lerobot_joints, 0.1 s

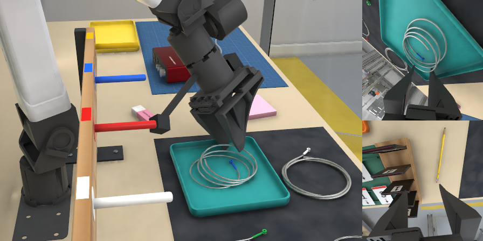R joints 2 25 75 80 92 -1, 397 -297 117, 0 -4 -100, -6 100 -4, 75. L joints -24 -7 137 22 67 12, 346 345 29, 54 -18 -82, -38 82 -43, 36. Camera 165 -247 421, 14 86 -50, 99 -16 1
{"right_j1.pos": 1.7, "right_j2.pos": 24.5, "right_j3.pos": 75.1, "right_j4.pos": 80.3, "right_j5.pos": 92.1, "right_j6.pos": -1.4, "right_grip.pos": 100, "left_j1.pos": -23.8, "left_j2.pos": -6.9, "left_j3.pos": 137.4, "left_j4.pos": 22.1, "left_j5.pos": 67.4, "left_j6.pos": 12.3, "left_grip.pos": 49}

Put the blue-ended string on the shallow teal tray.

{"right_j1.pos": 1.7, "right_j2.pos": 24.5, "right_j3.pos": 75.1, "right_j4.pos": 80.3, "right_j5.pos": 92.1, "right_j6.pos": -1.4, "right_grip.pos": 100, "left_j1.pos": -19.8, "left_j2.pos": -8.4, "left_j3.pos": 135.5, "left_j4.pos": 25.2, "left_j5.pos": 75.6, "left_j6.pos": 13.6, "left_grip.pos": 68}
